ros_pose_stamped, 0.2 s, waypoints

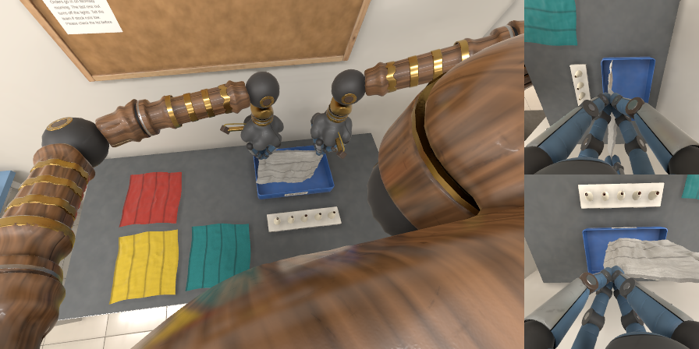R 379 -422 1167, 0 0 -100, 92 39 0, 0, tips 0 -7 182, 10 0 184, 0 12 185, -10 3 184. L 457 -225 1177, 0 0 -100, 92 39 0, 0, tips 0 7 181, 10 -3 183, -1 -11 184, -11 -1 181. Base. Head -28 64. Camera 91 -34 1861, 38 -20 -90, -46 -89 0
right_pose: {position: {x: 0.3787, y: -0.4218, z: 1.1671}, orientation: {x: 0.552, y: 0.834, z: 0.002, w: 0.001}}
right_gripper: {position: 0.0003}
right_thumb: {thumb_x: 0.0000, thumb_y: -0.0075, thumb_z: 0.1815}
right_index: {index_x: 0.0103, index_y: -0.0004, index_z: 0.1836}
right_middle: {middle_x: -0.0004, middle_y: 0.0124, middle_z: 0.1846}
right_ring: {ring_x: -0.0101, ring_y: 0.0026, ring_z: 0.1837}
left_pose: {position: {x: 0.4574, y: -0.2253, z: 1.1769}, orientation: {x: -0.552, y: -0.834, z: -0.001, w: 0.003}}
left_gripper: {position: 0.0000}
left_thumb: {thumb_x: 0.0000, thumb_y: 0.0075, thumb_z: 0.1813}
left_index: {index_x: 0.0096, index_y: -0.0029, index_z: 0.1831}
left_middle: {middle_x: -0.0011, middle_y: -0.0114, middle_z: 0.1843}
left_ring: {ring_x: -0.0105, ring_y: -0.0011, ring_z: 0.1811}
base: {forward: 0.0000, left: 0.0000, turn_left: 0.000}
head: {pan: -0.480, tilt: 1.119}

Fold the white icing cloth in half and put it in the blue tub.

right_pose: {position: {x: 0.3726, y: -0.4479, z: 1.1552}, orientation: {x: 0.556, y: 0.831, z: -0.003, w: 0.001}}
right_gripper: {position: 0.0000}
right_thumb: {thumb_x: 0.0000, thumb_y: 0.0190, thumb_z: 0.1648}
right_index: {index_x: -0.0312, index_y: -0.0002, index_z: 0.1573}
right_middle: {middle_x: -0.0003, middle_y: -0.0291, middle_z: 0.1574}
right_ring: {ring_x: 0.0308, ring_y: -0.0004, ring_z: 0.1581}
left_pose: {position: {x: 0.4518, y: -0.2504, z: 1.1681}, orientation: {x: -0.552, y: -0.834, z: 0.001, w: 0.000}}
left_thumb: {thumb_x: 0.0000, thumb_y: -0.0180, thumb_z: 0.1644}
left_index: {index_x: -0.0285, index_y: 0.0003, index_z: 0.1574}
left_middle: {middle_x: 0.0001, middle_y: 0.0305, middle_z: 0.1573}
left_ring: {ring_x: 0.0237, ring_y: 0.0000, ring_z: 0.1561}
